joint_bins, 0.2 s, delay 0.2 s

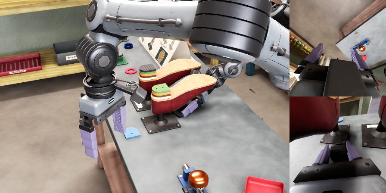R joints 59 45 -112 77 15 30 -117, 529 -135 20, 32 88 -36, 94 -35 -2, 53. L joints -9 123 6 111 -73 28 120, 385 484 337, 0 0 -100, 0 -100 0, 94. Torso joints 612. Base. Camera -83 1016 866, 48 -71 -51, -84 -54 -4

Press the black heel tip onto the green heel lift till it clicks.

128 129 128 129 128 128 128 123 128 128 128 128 128 128 128 255 128 128 128 128
